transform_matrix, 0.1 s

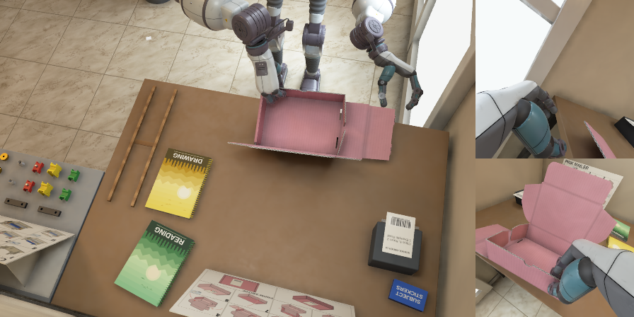R 662 91 918, -28 22 -93, 95 18 -24, 0, tips 23 48 153, 32 66 155, 7 64 154. L 562 455 827, 89 12 -44, 13 -99 -2, 60, tips 21 -18 153, 30 -98 155, 6 -98 154. Base. Camera 1433 286 2087, -39 -20 -90, -28 96 -8
right matrix: -0.116 0.953 -0.281 0.662 0.959 0.181 0.218 0.091 0.259 -0.244 -0.935 0.918; gripper: 0.000; thumb: 0.023 0.048 0.153; index: 0.032 0.066 0.155; middle: 0.007 0.064 0.154
left matrix: 0.443 0.129 0.887 0.562 0.042 -0.991 0.123 0.455 0.895 -0.017 -0.445 0.827; gripper: 0.060; thumb: 0.021 -0.018 0.153; index: 0.030 -0.098 0.155; middle: 0.006 -0.098 0.154
base: 0.000 0.000 0.000

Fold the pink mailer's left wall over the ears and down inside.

right matrix: -0.116 0.953 -0.280 0.662 0.958 0.182 0.221 0.090 0.262 -0.242 -0.934 0.917; thumb: 0.024 0.071 0.144; index: 0.029 0.049 0.148; middle: 0.007 0.058 0.151
left matrix: 0.451 0.127 0.884 0.595 0.043 -0.992 0.121 0.457 0.892 -0.017 -0.452 0.830; thumb: 0.022 -0.017 0.153
